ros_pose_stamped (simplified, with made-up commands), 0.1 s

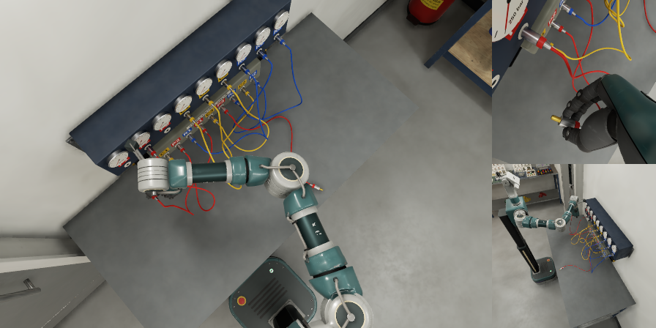R 616 -18 331, 12 65 -75, -4 -75 -66, 9, tips 13 32 125, 24 55 126, 8 57 126, -10 43 56, -22 42 51. Base. Camera 325 -116 1322, 16 -15 -97, -69 -72 0
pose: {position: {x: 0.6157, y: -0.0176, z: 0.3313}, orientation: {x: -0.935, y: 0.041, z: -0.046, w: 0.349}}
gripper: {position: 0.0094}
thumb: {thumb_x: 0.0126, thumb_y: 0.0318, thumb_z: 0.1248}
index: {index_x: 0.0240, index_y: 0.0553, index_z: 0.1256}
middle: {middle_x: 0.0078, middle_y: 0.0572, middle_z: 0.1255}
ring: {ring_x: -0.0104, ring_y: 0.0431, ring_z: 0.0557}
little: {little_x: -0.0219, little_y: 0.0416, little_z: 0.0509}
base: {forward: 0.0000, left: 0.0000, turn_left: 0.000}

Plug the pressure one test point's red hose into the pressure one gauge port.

pose: {position: {x: 0.6213, y: -0.0185, z: 0.3311}, orientation: {x: -0.935, y: 0.041, z: -0.047, w: 0.350}}
gripper: {position: 0.0006}
thumb: {thumb_x: 0.0182, thumb_y: 0.0631, thumb_z: 0.1122}
index: {index_x: 0.0207, index_y: 0.0415, index_z: 0.1199}
middle: {middle_x: 0.0054, middle_y: 0.0422, middle_z: 0.1175}
ring: {ring_x: -0.0101, ring_y: 0.0425, ring_z: 0.0557}
little: {little_x: -0.0215, little_y: 0.0416, little_z: 0.0509}
base: {forward: 0.0001, left: 0.0000, turn_left: 0.000}
